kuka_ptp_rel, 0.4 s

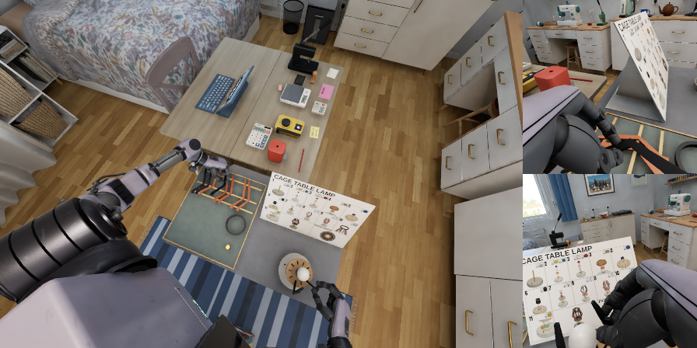R joints -44 10 131 49 -41 5, 260 -160 268, 9 69 -71, 100 -6 7, 10, tips 14 35 125, 22 61 125, 5 60 126, -12 42 57, -28 40 51. L joints -11 41 79 94 -62 -46, 317 391 150, -23 -47 -85, -89 45 0, 0, tips 16 -38 124, 21 -56 125, 5 -45 63, -12 -43 55, -28 -40 50. Torso joints 639. Base. Head 44 67. Camera 202 40 1008, 28 27 -92, 69 -72 0

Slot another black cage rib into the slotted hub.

R: PTP_REL {A1 -2.32, A2 8.24, A3 2.67, A4 0.34, A5 4.27, A6 6.81}
R: GRIP(14.1)
R: SET_thumb({thumb_x 0.9, thumb_y 0.2, thumb_z 0.0})
R: SET_index({index_x -0.5, index_y -1.9, index_z 0.0})
R: SET_ring({ring_x 0.2, ring_y -0.5, ring_z 5.2})
R: SET_little({little_x 0.4, little_y -0.4, little_z 3.9})
L: PTP_REL {A1 5.31, A2 -0.71, A3 0.21, A4 10.15, A5 -13.42, A6 19.45}
